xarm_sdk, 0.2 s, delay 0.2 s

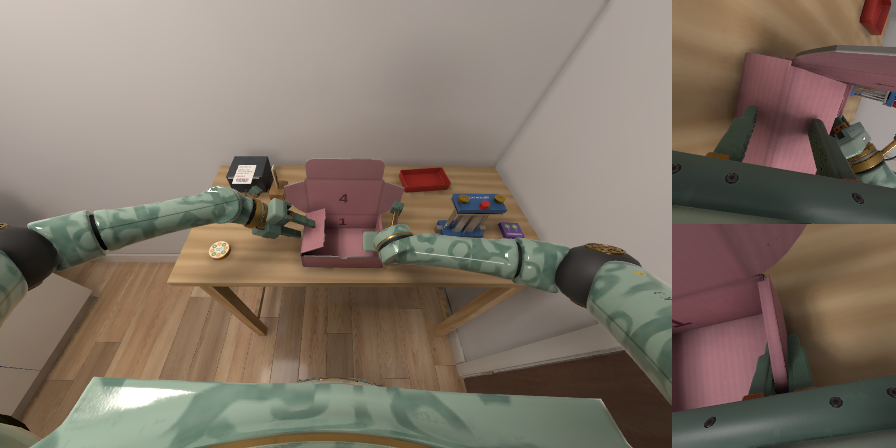R 503 -109 844, 61 0 -79, 2 -100 1, 9. L 490 103 898, 20 -72 -66, 2 -67 74, 55. Base. Head 2 53. Camera 126 3 1409, 60 2 -80, 4 -100 0
right.set_servo_cartesian([502.7, -108.7, 844.1, 179.6, -37.5, 1.1])
right.set_gripper_position(69)
left.set_servo_cartesian([490.5, 103.4, 898.1, 131.7, -6.9, 9.2])
left.set_gripper_position(423)
base.move(0.0, 0.0, 0.0)
head.move(2.0, 53.0)

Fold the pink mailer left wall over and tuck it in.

right.set_servo_cartesian([502.7, -108.5, 842.7, 179.4, -38.1, 1.4])
right.set_gripper_position(3)
left.set_servo_cartesian([494.6, 91.4, 889.3, 146.7, -17.4, 12.1])
left.set_gripper_position(346)
